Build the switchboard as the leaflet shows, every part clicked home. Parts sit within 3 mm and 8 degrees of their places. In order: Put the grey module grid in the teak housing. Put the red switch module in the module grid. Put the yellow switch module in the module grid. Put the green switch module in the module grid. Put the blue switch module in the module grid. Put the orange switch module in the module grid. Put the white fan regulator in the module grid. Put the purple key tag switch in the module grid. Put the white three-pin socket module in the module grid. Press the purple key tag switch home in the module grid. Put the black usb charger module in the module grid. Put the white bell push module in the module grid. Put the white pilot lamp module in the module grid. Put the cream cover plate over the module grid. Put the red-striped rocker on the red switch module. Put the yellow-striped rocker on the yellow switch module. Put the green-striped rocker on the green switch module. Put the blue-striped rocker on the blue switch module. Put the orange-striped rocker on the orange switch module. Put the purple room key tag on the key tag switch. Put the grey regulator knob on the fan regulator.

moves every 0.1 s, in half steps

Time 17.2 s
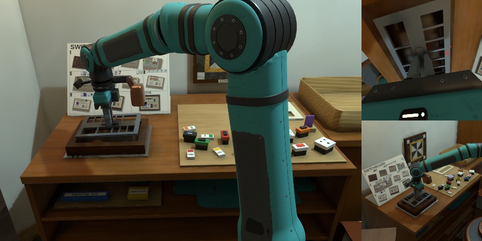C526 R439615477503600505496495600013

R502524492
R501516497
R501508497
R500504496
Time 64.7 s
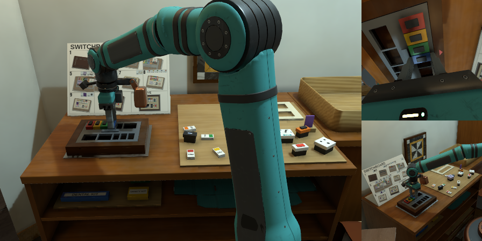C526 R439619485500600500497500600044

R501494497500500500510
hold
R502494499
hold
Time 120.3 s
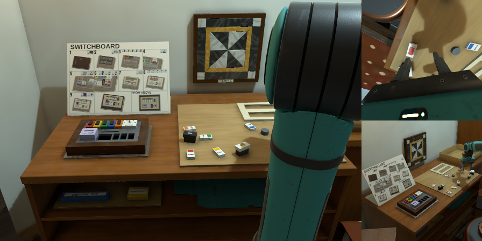C526 R592610458498600500429499571057

R630510493498528496500
R615518494498524496500
R584524495501518497500
R554528495
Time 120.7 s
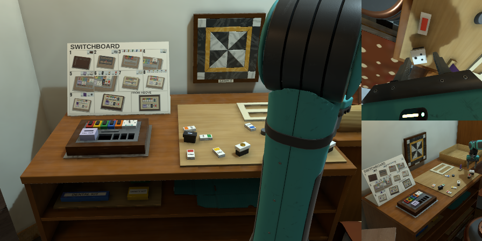C526 R612613457499600500441499580057

R526520497501504497500
R511512499499502498500
hold
hold
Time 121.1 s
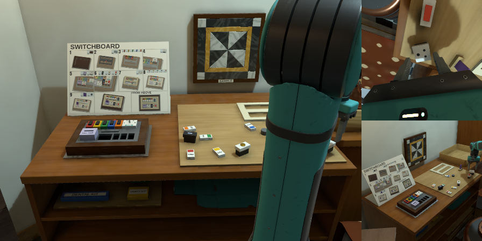C526 R615615457500600500443500582057

hold
hold
hold
R496498497
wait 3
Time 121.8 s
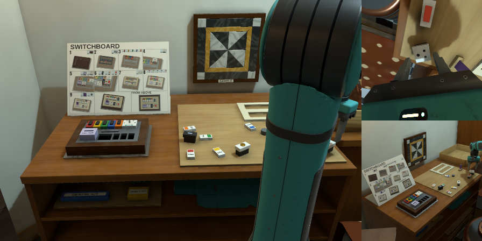C526 R615615457500600500443500582057

hold
R497512499
R497526499500502500500
R497536499
R497532499
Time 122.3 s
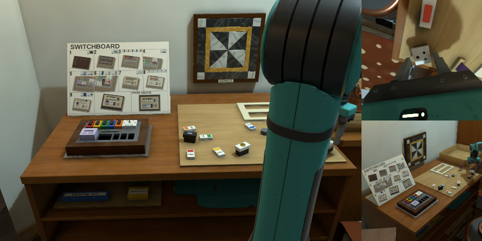C526 R615619457500600500443500582057

hold
hold
R499500498
R499498498502500499460
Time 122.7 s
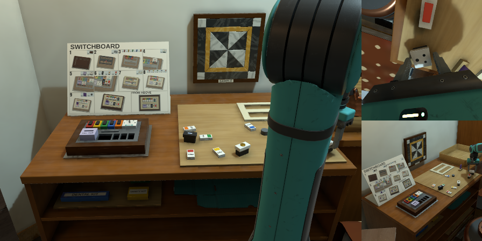C526 R614622457500600500443500582057

R499498498500500500460
R499498498500500500460
R499498498500500500490
R499498498500500500490
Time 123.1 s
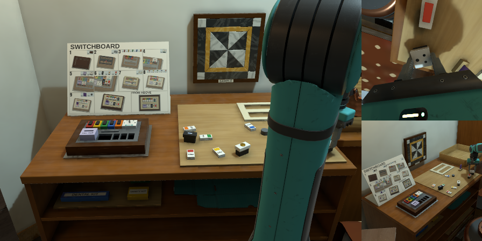C526 R614622457500600500443500582044

R499498498500500500490
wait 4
R495472498502498499500
R484446500502494499500
R454422500500486500500
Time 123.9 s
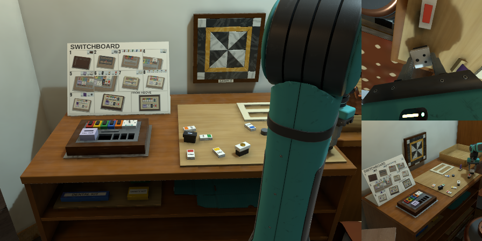C526 R614619457500600500442500582044

R421420502500478500500
R391432505500472500500
R373448505500468500500
R365466507501464502500
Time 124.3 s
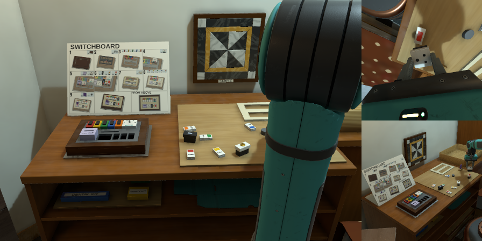C526 R599607458501600500431500573044

R362476507499458503500
R362484507499454503500
R360488506499450503500
R360492506501444502500
